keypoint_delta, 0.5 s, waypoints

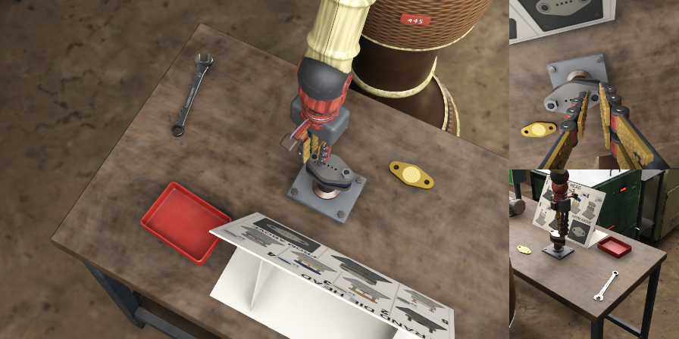R 86 1223 594, 0 100 0, -79 0 62, 16. Camera 1356, -2 91 42, 100 2 0

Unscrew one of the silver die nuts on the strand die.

R500500500500500482500499522
